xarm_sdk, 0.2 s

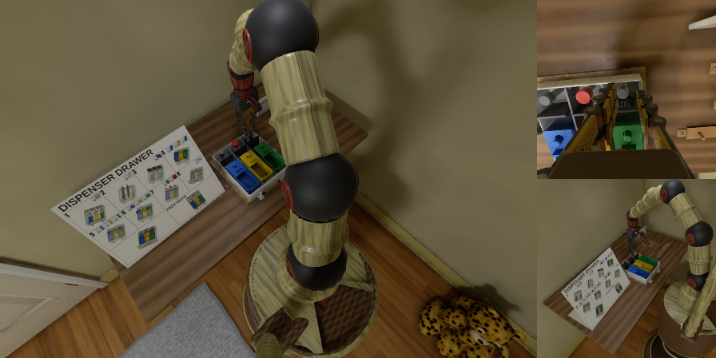R 578 -229 107, -1 0 -100, -4 -100 0, 29. Base. Camera 27 146 860, 36 -32 -87, -66 -75 0
arm.set_servo_cartesian([577.9, -228.9, 107.1, -179.9, 0.6, -2.4])
arm.set_gripper_position(188)
base.move(0.0, 0.0, 0.0)

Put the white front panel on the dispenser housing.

arm.set_servo_cartesian([590.9, -257.8, 115.2, -179.9, 0.6, -13.5])
arm.set_gripper_position(157)
base.move(0.1, 0.1, 0.0)
